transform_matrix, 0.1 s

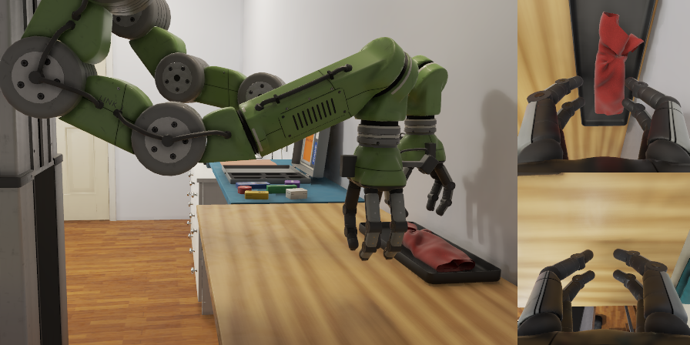R 447 -225 96, 0 0 -100, -1 -100 0, 28, tips 18 -22 147, 18 22 147, -18 22 147, -18 -23 147. L 640 1 96, 5 0 -100, 100 2 5, 60, tips 18 38 147, 18 -38 146, -18 -38 147, -18 38 146. Base. Camera 162 -875 312, 17 97 -16, 99 -17 3
right matrix: 1.000 -0.008 -0.002 0.447 -0.008 -1.000 0.003 -0.225 -0.002 -0.003 -1.000 0.096; gripper: 0.028; thumb: 0.018 -0.022 0.147; index: 0.018 0.022 0.147; middle: -0.018 0.022 0.147; ring: -0.018 -0.023 0.147
left matrix: -0.016 0.999 0.048 0.640 1.000 0.016 -0.004 0.001 -0.005 0.048 -0.999 0.096; gripper: 0.060; thumb: 0.018 0.038 0.147; index: 0.018 -0.038 0.146; middle: -0.018 -0.038 0.147; ring: -0.018 0.038 0.146
base: 0.000 0.000 0.000

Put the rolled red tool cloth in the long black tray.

right matrix: 1.000 -0.008 -0.001 0.447 -0.008 -1.000 0.001 -0.224 -0.001 -0.001 -1.000 0.096; ring: -0.018 -0.022 0.147
left matrix: -0.016 0.999 0.037 0.592 1.000 0.016 0.000 0.001 -0.001 0.037 -0.999 0.125; middle: -0.018 -0.037 0.146
